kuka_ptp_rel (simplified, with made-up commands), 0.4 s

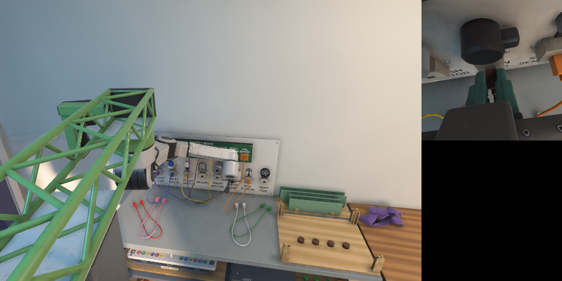R joints 1 77 102 83 -32 -70 -89, 849 -385 118, 69 -14 -71, -20 -98 0, 15. Torso joints 538. Base. Camera -386 -212 930, 91 -4 -42, -4 -100 0

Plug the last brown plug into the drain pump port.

PTP_REL {A1 0.17, A2 -0.12, A3 -0.58, A4 -2.08, A5 -0.61, A6 1.74, A7 1.78}
GRIP(0.0)
SET_base({forward -0.3, left 0.1, turn_left 0.00})
